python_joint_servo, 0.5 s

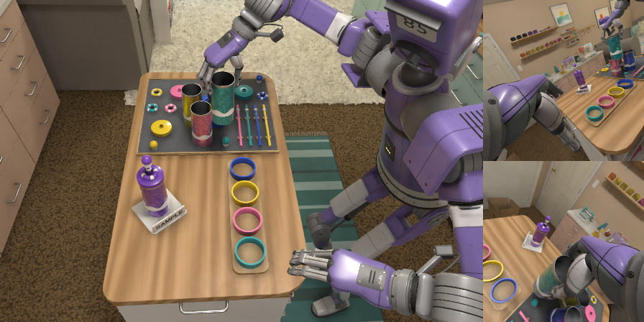R joints 121 59 -71 121 78 -87 52, 472 -182 267, 0 0 -100, 99 17 0, 54, tips 16 11 124, 24 80 126, 7 80 125, -10 43 56. L joints 20 52 44 124 98 -85 -8, 382 320 222, 21 -36 -91, -80 47 -37, 96, tips 15 12 123, 21 -106 124, 4 -106 125, -13 -107 122. Torso joints 455. Base. Camera 622 542 849, -18 -62 -76, -97 23 5
right.servo_j([2.120, 1.037, -1.242, 2.120, 1.360, -1.524, 0.903])
right.gripper.move(0.054)
right.move_thumb(0.016, 0.011, 0.124)
right.move_index(0.024, 0.080, 0.126)
right.move_middle(0.007, 0.080, 0.125)
right.move_ring(-0.010, 0.043, 0.056)
left.servo_j([0.351, 0.912, 0.760, 2.159, 1.715, -1.482, -0.146])
left.gripper.move(0.096)
left.move_thumb(0.015, 0.012, 0.123)
left.move_index(0.021, -0.106, 0.124)
left.move_middle(0.004, -0.106, 0.125)
left.move_ring(-0.013, -0.107, 0.122)
torso.move(0.455)
base.move(0.000, 0.000, 0.000)

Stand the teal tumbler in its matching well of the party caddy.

right.servo_j([2.068, 0.712, -1.316, 2.085, 1.225, -1.497, 1.063])
right.gripper.move(0.039)
right.move_thumb(0.018, 0.035, 0.120)
right.move_index(0.023, 0.068, 0.124)
right.move_middle(0.006, 0.069, 0.123)
left.servo_j([0.349, 0.910, 0.760, 2.158, 1.714, -1.482, -0.148])
